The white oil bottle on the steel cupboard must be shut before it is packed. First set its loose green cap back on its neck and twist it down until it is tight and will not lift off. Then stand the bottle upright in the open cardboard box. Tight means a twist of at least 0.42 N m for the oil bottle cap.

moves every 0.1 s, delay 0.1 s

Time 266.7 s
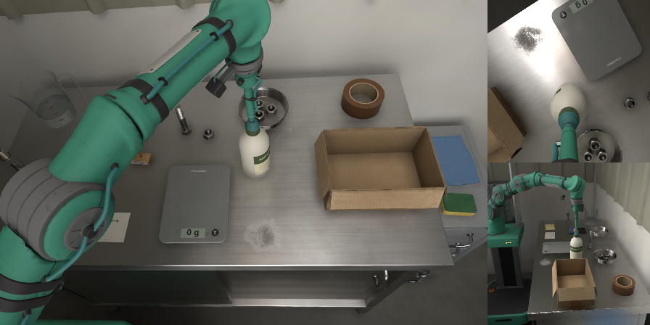C557 R487662380501600502408500539040e431592300

R499501498
R499495498
R500489499
R499486499500499500500
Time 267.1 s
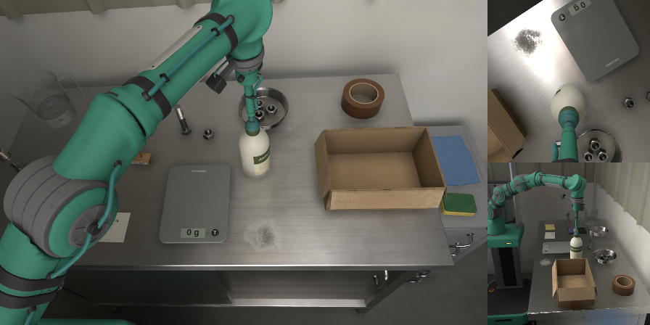C557 R487661380500600500408500540040e431592300

R497485497502494497500
R495483496504488493500
R493485494504485491500
R493493495503484490500
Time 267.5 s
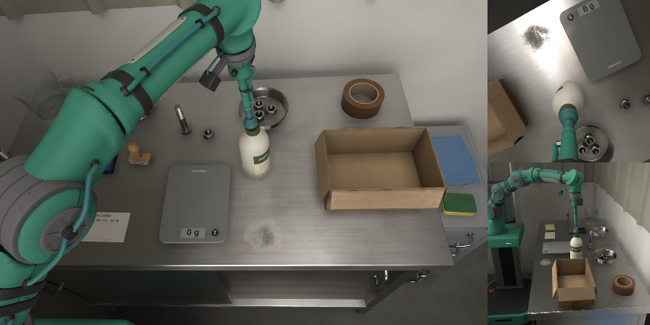C557 R485654379506600505404505528040e427586297

R494497496503483490500
R494497495504483490500
R494497494504484490500
R493498494502482487500
